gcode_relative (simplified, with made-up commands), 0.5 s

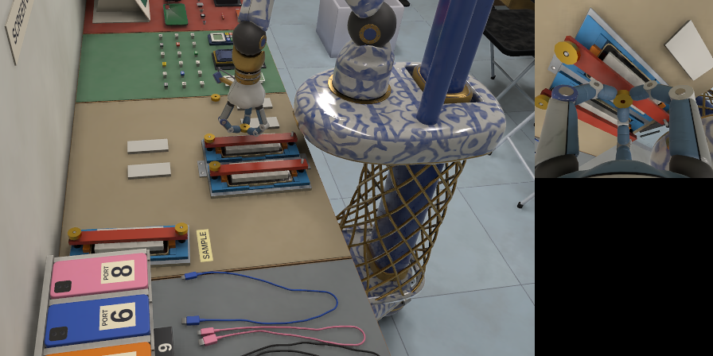R 357 43 67, 0 0 -100, -98 -20 0, 21, tips 0 -19 132, 15 9 131, -16 8 131. Base. Camera 566 1137 892, -18 -73 -66, -98 19 7

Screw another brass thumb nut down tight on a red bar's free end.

G91 G1 X0.0 Y0.0 Z0.0 A0.0 B0.0 C0.0 S6.0
M100 (thumb) 0.0 -0.9 0.8
M100 (index) 1.4 0.9 1.0
M100 (middle) -1.3 1.1 1.0
M100 (base) -58.5 52.4 -0.1
